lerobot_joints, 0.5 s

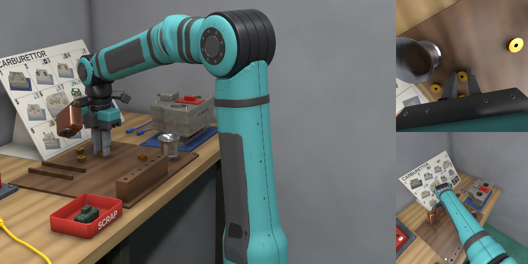R joints -5 3 106 0 71 -106, 668 56 16, 0 0 -100, -93 -37 0, 22. Camera -736 672 539, 80 -53 -30, -55 -83 0
{"j1.pos": -5.3, "j2.pos": 2.7, "j3.pos": 106.0, "j4.pos": -0.3, "j5.pos": 71.2, "j6.pos": -106.3, "grip.pos": 20}

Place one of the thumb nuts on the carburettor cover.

{"j1.pos": -4.8, "j2.pos": 1.4, "j3.pos": 101.0, "j4.pos": -0.3, "j5.pos": 77.5, "j6.pos": -112.5, "grip.pos": 0}
